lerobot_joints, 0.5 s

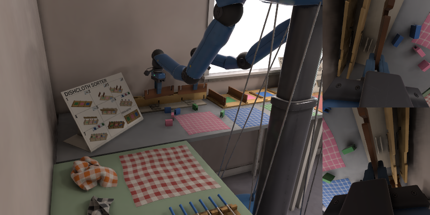R joints -27 38 59 0 -97 -58, 591 46 121, 0 0 -100, 100 -8 0, 12. L joints 10 28 77 0 -105 -93, 594 305 126, 0 0 -100, -99 -12 0, 12. Torso joints 741. Base. Camera -790 868 629, 85 -36 -38, -39 -92 0
{"right_j1.pos": -27.1, "right_j2.pos": 38.2, "right_j3.pos": 58.8, "right_j4.pos": -0.1, "right_j5.pos": -96.7, "right_j6.pos": -58.2, "right_grip.pos": 13, "left_j1.pos": 9.8, "left_j2.pos": 28.2, "left_j3.pos": 76.9, "left_j4.pos": -0.2, "left_j5.pos": -104.8, "left_j6.pos": -93.2, "left_grip.pos": 13, "t1.pos": 741.0, "forward.pos": 0.0, "left.pos": 0.0, "turn_left.pos": 0.0}

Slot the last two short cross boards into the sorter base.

{"right_j1.pos": -25.0, "right_j2.pos": 30.9, "right_j3.pos": 72.3, "right_j4.pos": 0.2, "right_j5.pos": -103.0, "right_j6.pos": -51.2, "right_grip.pos": 0, "left_j1.pos": 6.8, "left_j2.pos": 23.2, "left_j3.pos": 85.0, "left_j4.pos": 0.0, "left_j5.pos": -108.0, "left_j6.pos": -73.8, "left_grip.pos": 0, "t1.pos": 741.0, "forward.pos": 0.0, "left.pos": 0.0, "turn_left.pos": 0.0}
